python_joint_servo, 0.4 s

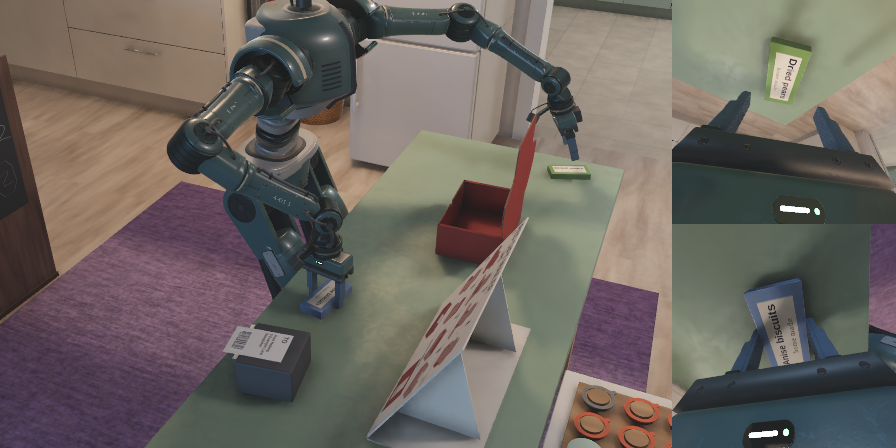R joints 64 89 -104 119 68 -56 -45, 276 -406 792, 0 1 -100, -99 15 0, 57. L joints 88 39 -118 52 93 -51 40, 645 412 863, 32 14 -94, -39 92 1, 88. Torso joints 413. Base. Camera 842 -1604 1812, -35 77 -53, 91 42 0
right.servo_j([1.121, 1.559, -1.814, 2.079, 1.188, -0.977, -0.783])
right.gripper.move(0.057)
left.servo_j([1.541, 0.681, -2.056, 0.908, 1.626, -0.882, 0.696])
left.gripper.move(0.088)
torso.move(0.413)
base.move(0.000, 0.000, 0.000)

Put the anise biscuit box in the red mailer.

right.servo_j([1.165, 1.630, -1.747, 2.155, 1.249, -1.076, -0.817])
right.gripper.move(0.047)
left.servo_j([1.542, 0.684, -2.056, 0.912, 1.625, -0.881, 0.698])
